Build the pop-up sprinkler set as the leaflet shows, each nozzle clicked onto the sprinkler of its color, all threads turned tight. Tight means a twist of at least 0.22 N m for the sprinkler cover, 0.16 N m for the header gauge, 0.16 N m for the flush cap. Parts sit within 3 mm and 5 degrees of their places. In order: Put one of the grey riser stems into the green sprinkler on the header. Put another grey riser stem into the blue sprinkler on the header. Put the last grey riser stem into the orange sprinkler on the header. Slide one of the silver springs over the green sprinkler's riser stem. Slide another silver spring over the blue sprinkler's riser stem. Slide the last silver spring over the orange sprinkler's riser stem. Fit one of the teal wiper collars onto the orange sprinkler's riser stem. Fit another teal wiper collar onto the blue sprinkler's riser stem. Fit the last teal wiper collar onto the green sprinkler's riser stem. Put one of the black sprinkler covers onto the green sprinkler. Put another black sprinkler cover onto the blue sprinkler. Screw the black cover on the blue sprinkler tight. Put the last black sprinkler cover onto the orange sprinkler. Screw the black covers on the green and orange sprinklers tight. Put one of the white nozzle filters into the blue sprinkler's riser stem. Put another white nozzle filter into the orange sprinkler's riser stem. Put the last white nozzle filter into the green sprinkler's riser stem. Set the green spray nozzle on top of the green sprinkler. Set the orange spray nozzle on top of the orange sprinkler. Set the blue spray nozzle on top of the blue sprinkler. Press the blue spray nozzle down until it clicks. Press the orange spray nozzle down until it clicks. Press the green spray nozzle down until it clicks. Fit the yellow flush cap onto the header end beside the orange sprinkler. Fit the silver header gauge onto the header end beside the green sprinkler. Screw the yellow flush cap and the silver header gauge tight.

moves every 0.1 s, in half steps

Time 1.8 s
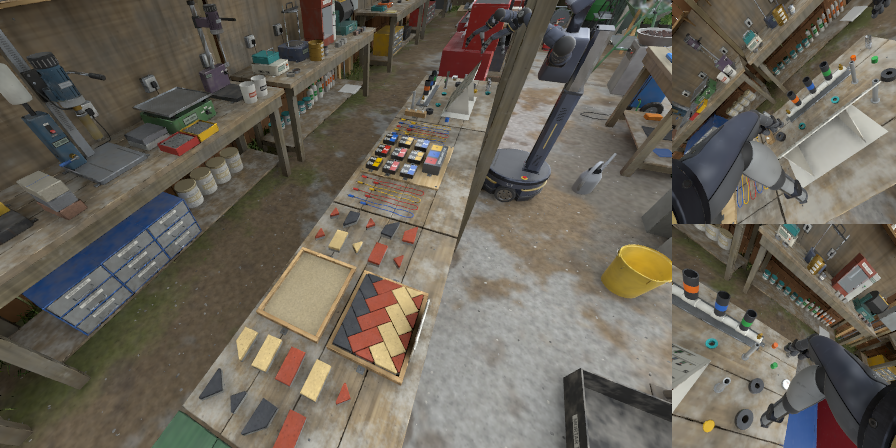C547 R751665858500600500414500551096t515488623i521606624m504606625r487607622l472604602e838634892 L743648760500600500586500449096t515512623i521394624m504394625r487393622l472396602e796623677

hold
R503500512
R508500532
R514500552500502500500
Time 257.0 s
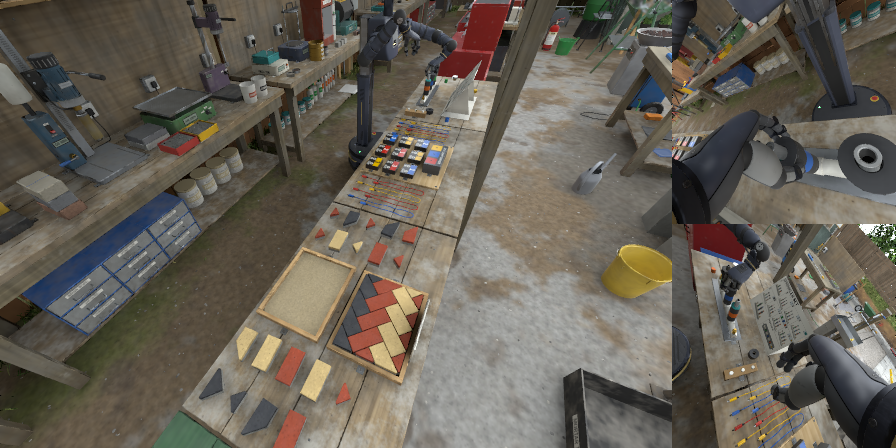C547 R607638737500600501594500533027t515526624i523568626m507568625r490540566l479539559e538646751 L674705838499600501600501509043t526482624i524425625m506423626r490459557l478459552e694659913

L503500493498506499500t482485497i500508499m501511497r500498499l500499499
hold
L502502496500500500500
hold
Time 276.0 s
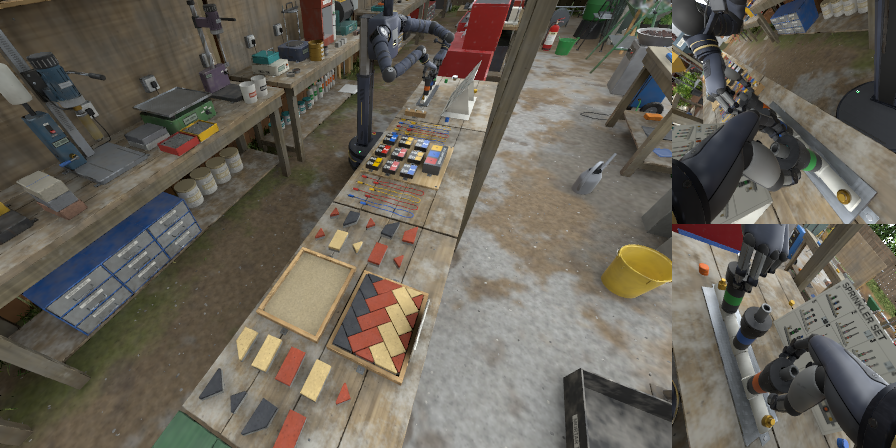C547 R662703812500600499594501534057t515512624i524584626m506584625r490540564l478540558e580673755 L687703862501600500575500566047t516486624i524423625m506424625r490458557l478459551e693652954

R503500499502402501500m500501500r500500501l500499501e500460480 L502502501502600501500t498483497r500499499e522502413
R502500501502402501500t500498500 L502500501502600501500
R502498501503402499500r500500501 L502500501502596501500t498486498i499510499m500508498
R502500501502398501500r500500501 L503500499500564500500t500494499i500504499m500504499
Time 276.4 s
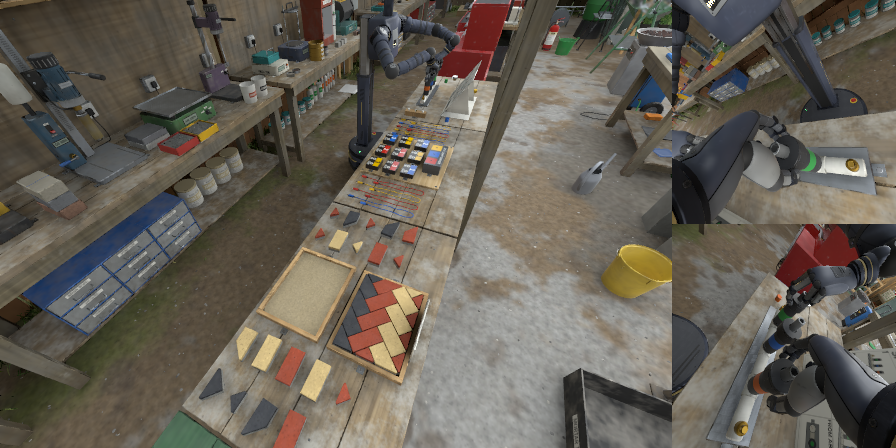C547 R662703812500600499546501589060t515510624i524584625m506585625r490540565l478539559e584668753 L686703862500600500600500501047t515486624i524423625m506424625r490458556l478458551e697653936

R502500501502394501500 Lt501500500i500499500m500499500r500501500
R502498501500394500500 L504500502501470498500t500502500i500498500m500498500e499494526
R502500501500394500500t500503500i500498500m500497500 L502500501503422499500t500503500i500497500m500497500
R501500503500392500500t500505500i500495500m500495500 L501500503502400501500t500504500i499497500m500497500
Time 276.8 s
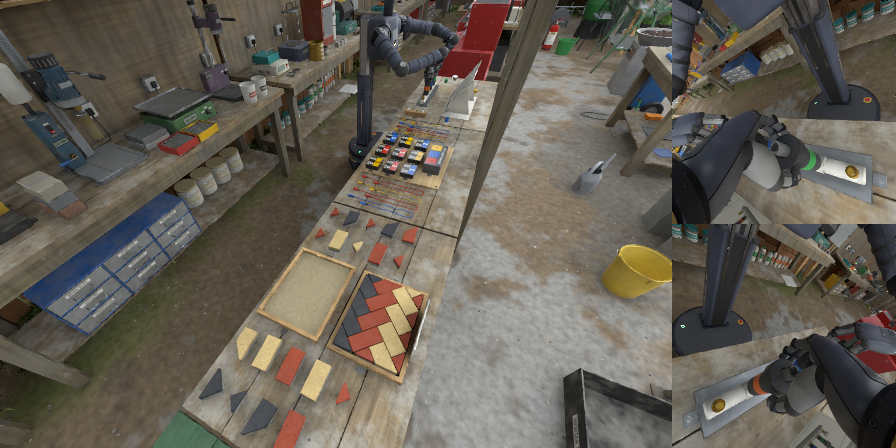C547 R662703812500600500467500595058t515511624i524583625m506583625r490540566l478539559e601667759 L687703862500600501594499534054t516488624i524419625m506420626r490459556l478458551e696652940

R501500503500396500500m500495500e585460532 L501500503499394502500t500504500i499495500m500495500r500501502l500500502e480496594
R500500500499430502500t500504500i500495500m500495500e556454517 L500500500498394499500t499502500m500495500r500501506l500501503
R499498497497472501500t500499500i500495500m500495500 L498500499498396499500i500498500m500497500l501503504
Ri500498500m500498500 L495498498499404502500l501502505
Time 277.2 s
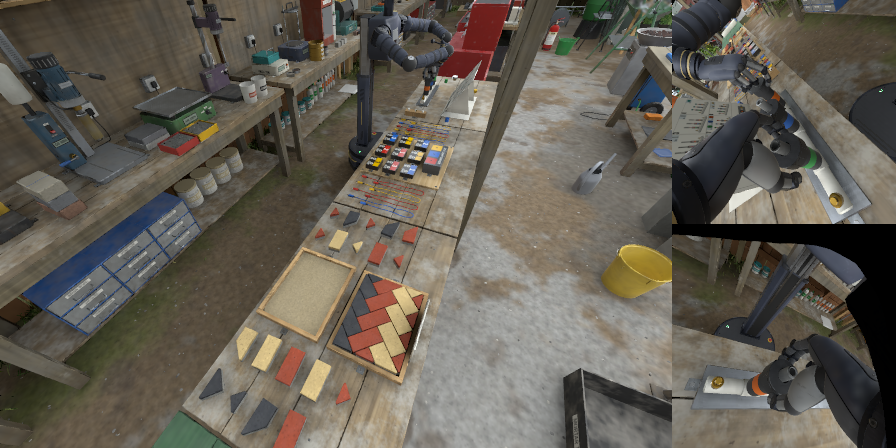C547 R663702812500600500431500573051t515512625i524578626m506578626r490540566l478539559e613661763 L687703862500600501542499591061t515491624i524415625m506415625r490460562l479461555e692650959

Rt500506499i499498499m500498499 L495498498499414502500m500501500r500500502l500500503
Rt501513498i499495499m500495498r500500497l501501498 L496500498500418500500r500500502l500500503e485504533
Rt501519498i499492499m500492498 L498502499500418500500r500500502e484536515
Rt501516498m500491498r500500497l501501497 L498500499500416500500r500500502e483568499
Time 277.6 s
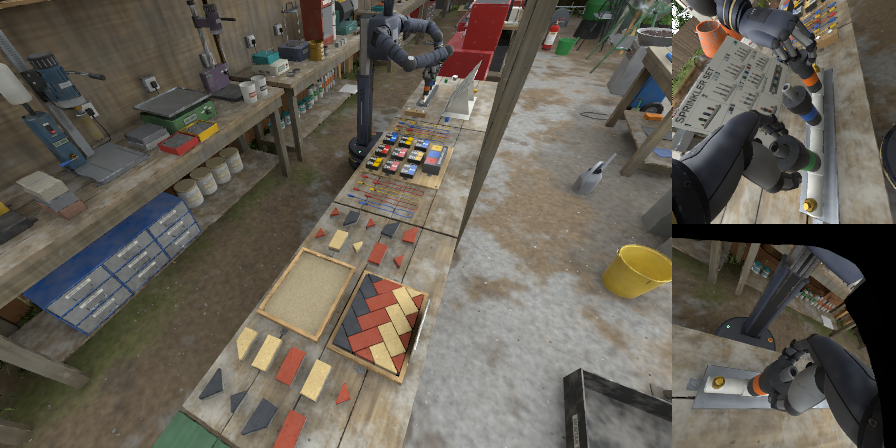C547 R663702812500600499431500573048t515515624i524578625m506578625r490540563l479540557e613661763 L687703862500600501481499598061t515491624i524415625m506416626r490460564l478461559e688653965

Rt501517498i499490499m500489498r500500497 L500500500500410500500t500495500i500505500m500505500r500500502l500500501e488574479
Rl501500498 L501500498501402498500
Rm500490498r500500497l500500498 L502498496499418497500t500495500i500505500m500505500
L502498496499458497500t500496500i500505500m500505500
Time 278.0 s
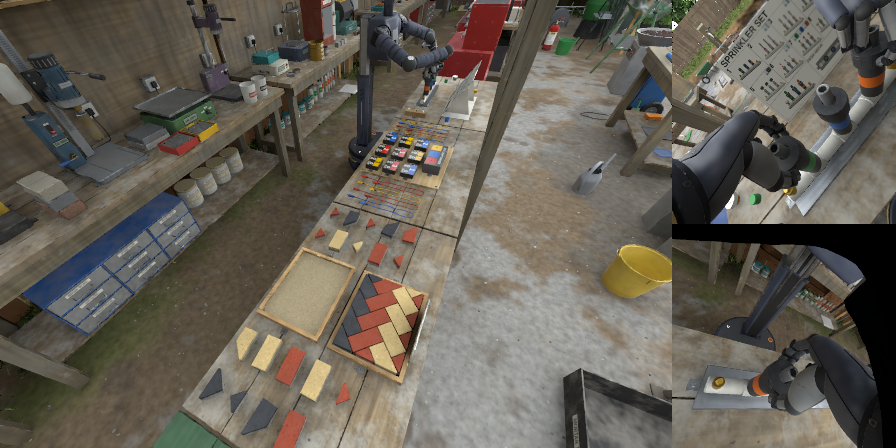C547 R662702812500600499432500573048t515515624i524577625m506578625r490540560l479540555e613661763 L687703862500600499428501569052t515488624i524421626m506421626r490460566l478461559e687666958

Rr500501497l500500498 Lt500501500i500505500m500505500
L500500500502498501500i500505500m500506500
Rr500501498l500501498 Lt500496500i500501500m500502499
Lt501488499i499504499m500504498r500500498l501500498
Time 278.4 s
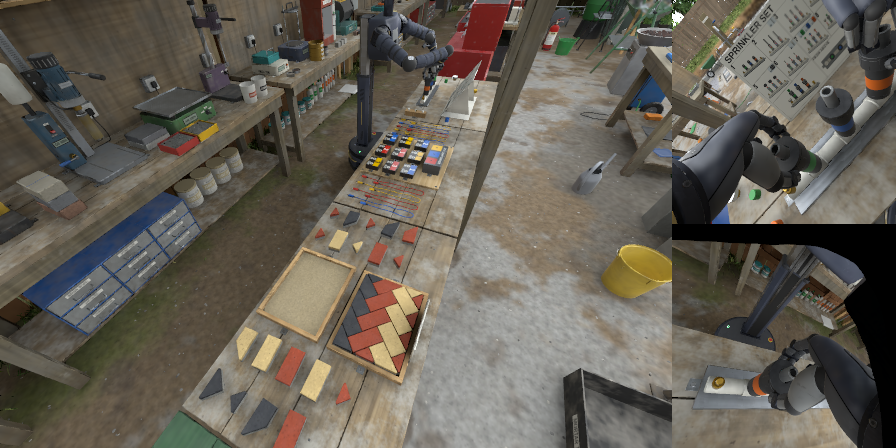C547 R662702812500600499432500573048t515515624i524577625m506578625r490541558l478541552e613661763 L687703862500600500426500568050t515488624i524423626m506423626r490460566l478461559e688666957

R500500500500520500500r500501498l500501498 L499502502500522500500t501481498i499507499m500507498r500500497
R500502500500562500500 L499502502502564501500t501481498i499508499m500508498l501499497
R500502500501590498500e428506461 L500502500502590501500t500481497i499509499m500510498r500500497e498448549
R501502498501592498500r499502499l500501500 L500502500500592500500t500482497i499510498r500500497l501500498e507428534
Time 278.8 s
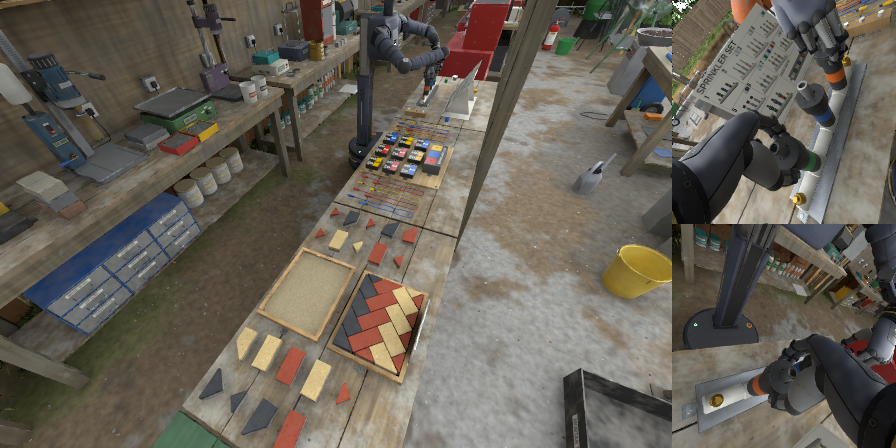C547 R662702812500600499473501596048t515515624i524577625m506578625r490542556l478541551e604662758 L687703862500600501467499594047t516485625i523423625m506423625r490460562l479460556e687660963

R501502498500586500500 L500502500498586499500r500500497l500500498e512428517
R501502498500584500500 L502502501499582502500r500500497l500500498
R501502498501582498500 L504500502499582502500
R499502497501584498500 L502502501499584502500r500499497l500499498
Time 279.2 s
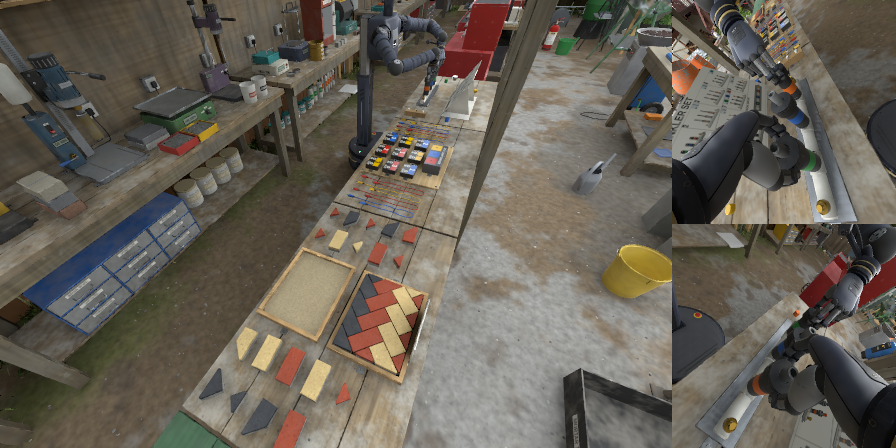C547 R662702812500600500536501593048t515515624i524577625m506578625r489543556l478542551e590662752 L687703862500600500529500596047t516485624i524423625m506423625r490460559l479460554e690651964

R499502497500588500500 L503502499500588500500
R499502497500592500500 L503502499500592500500
R501502498500594500500e464538506 L503502499500596500500t499483497r500499499l500499498
R501502498498596499500e483576528 L502502501500598500500
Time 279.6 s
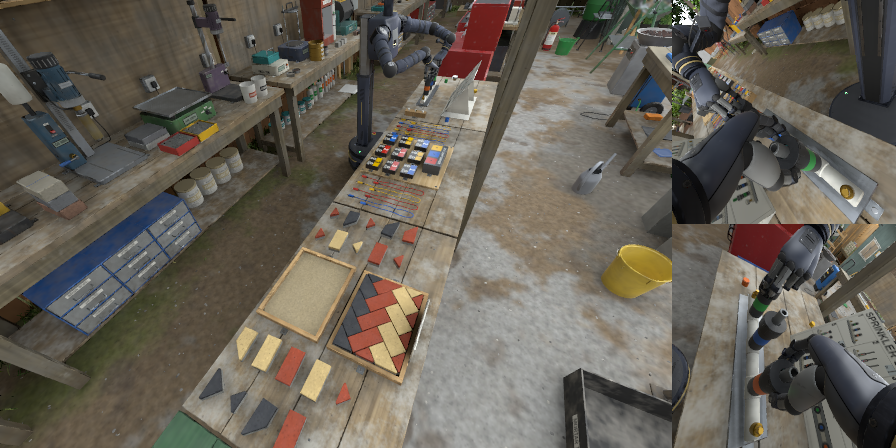C547 R663703812499600500587501549048t514515624i524578625m506578626r489543556l478542551e580665751 L687703862500600500584500555047t516485624i524423625m506423625r490459557l478459552e694653951

R499502497498602499500 L503502499502602501500
R499502497498604499500t502515498i499491499m500491498e532560536 L503502499502604501500t498485498i499509499m500509498r499499499e518486403
R499502497498576499500t501507499i500496499m500496499 L503500499502574501500t499493499i500504499m500504499
Rt499500500i500501500m500501500 Lt501500500i500499500m500499500r500501500
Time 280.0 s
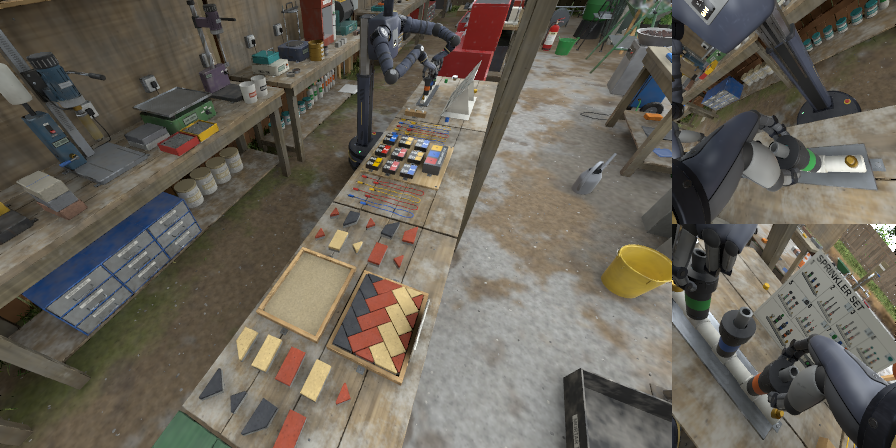C547 R663703812500600500599500489049t516515624i524578625m506579626r489543556l478542551e584678758 L687703862499600500600501497048t516485624i524422625m506422626r490458556l478458551e697652934

R500502500499474502500t499498500i500501500m500502500 L503500499501476498500t500502500i500498500m500499500r501501501
R500502500499424502500t499497500i499502500m500503500 L502500501501428498500t500503500i500498500m500498500e493498565
R498500499500402500500t499496500i500503500m500504500 L500500500500404500500t500504500i500497500m500497500
R500498500501400498500t500495500i500504500m500504500r500499502l500499501e486452474 L500500500500400500500t500505500i499496500m500495500r500501502l500501503
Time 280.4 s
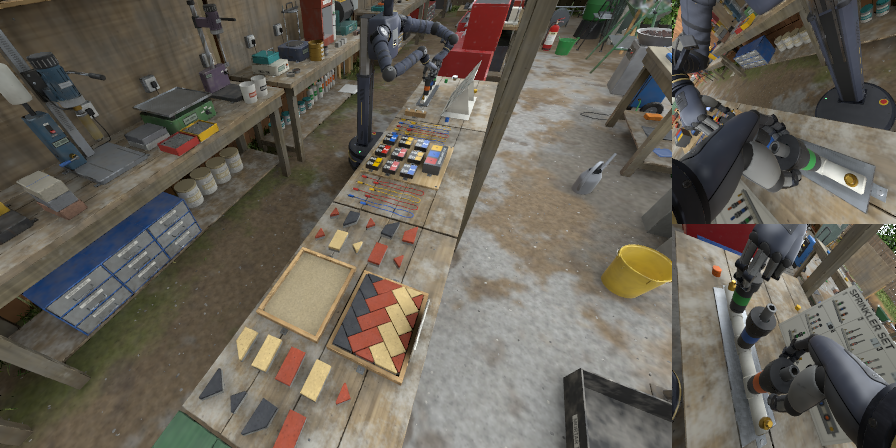C547 R662703812499600499591501542056t515511624i524582625m506583626r489543556l478542551e580672754 L687703862500600501587499549055t516489624i524418625m506418626r491459557l478458551e696652945

R500498500501402498500t500497500i500504500r500498506l501498505 L500500500500400500500t499503500r499499504
R503498499502402501500i500502500r500499504l500499503 L500500500498402499500i500498500m500498500r499500505l500502506e478484578
R503498499502404501500r501497504l501498505 L499500502497406501500r500501503
R502498501503412499500r501498504l500500503 L500500500497414501500r500500502l500500503
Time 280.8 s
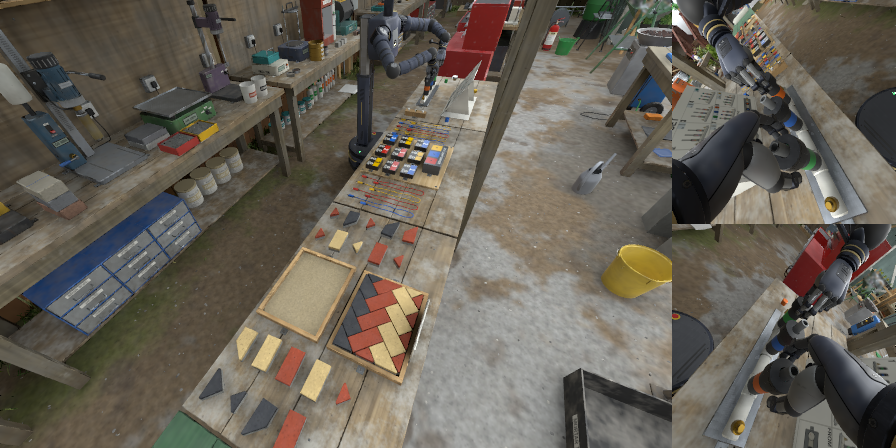C547 R663703812500600499540501592061t515509624i524585625m506585626r490540561l478540556e586667753 L687703862500600500533500595060t516491624i524416625m506415626r490460562l478461557e691649961

R500500500500418500500l501500502 L498500499500420500500r500500502l501500502
R500500500500418500500r500500502l500500502 L496500500500420500500r500500502e486520522
R500500500500416500500r499501502l501499502e568490524 L498500499500416500500r500500502e483558508
R500500500500414500500t500505500i500495500m500495500 L502500501500412500500t499495500i500505500m500505500r500500502l500500501e485576489
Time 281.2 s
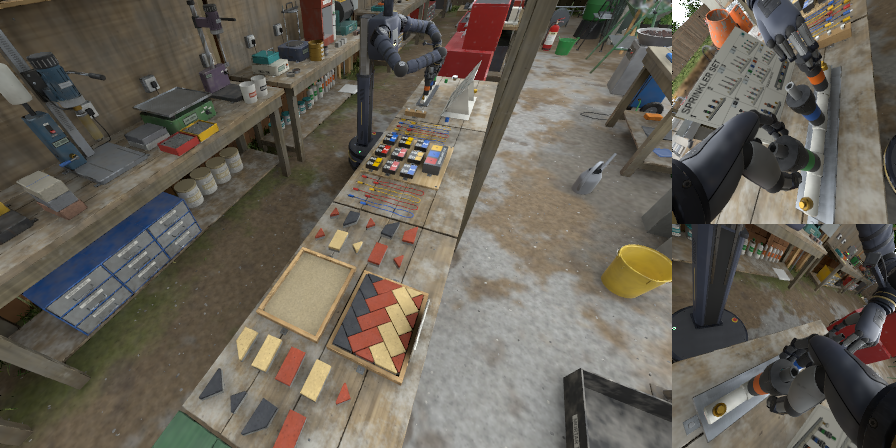C547 R662703812500600500477500597060t515509624i524585625m506584626r490540565l479539559e599666757 L686703862500600501472499596060t515491624i524416625m506416626r490459564l479461558e688654966

R502500501500408500500e576482532 L503500499500406500500
R502500501500408500500t500505500i500495500m500495500r500500501e572468530 L503500499500406500500t500495500i500505500m500505500
R501500498499442502500t500504500i500495500m500495500e544466515 L501498498499440497500t500496500i500505500m500506499
Rt500499500i500495500m500494500 L501498498501478498500t500501500i500505500m500506499
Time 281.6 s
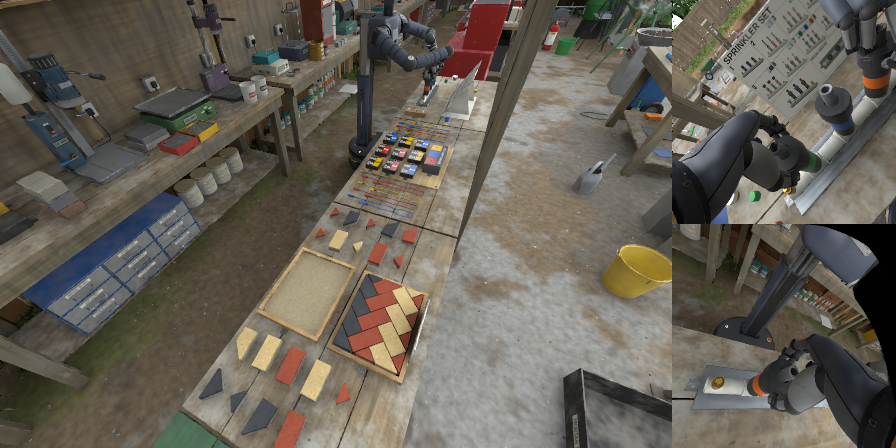C547 R663703812499600500432500573050t515514625i524579625m506579626r490540566l479539559e613661763 L687703862500600499427501568050t514487624i524422625m506422625r490459565l478461559e688664958

R498500499498498499500t500501500i500499500m500498499 Li500501500m500502500
Rt500509499i499497499m500496498r500500498l500500499 Lt501493500i499502500m500502500
R501500498500508500500t501517498i499494499m500494498r500500497l500500497 L498502499500508500500t502485499i499505500m500505499r500500497l501500498
R500500500500544500500t501518497i499492499m500492498l501500497 L498502499500544500500t502481498i499509499m500509498
